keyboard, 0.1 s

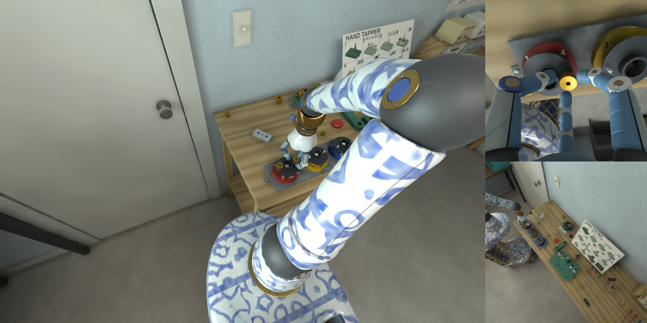R 190 593 428, 1 100 1, 96 -1 -29, 32, tips 0 -23 146, 21 13 146, -20 12 146. Base. Head -22 55. Camera 675, 0 82 57, 100 0 0

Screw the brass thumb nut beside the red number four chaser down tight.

> s1 q12 z3
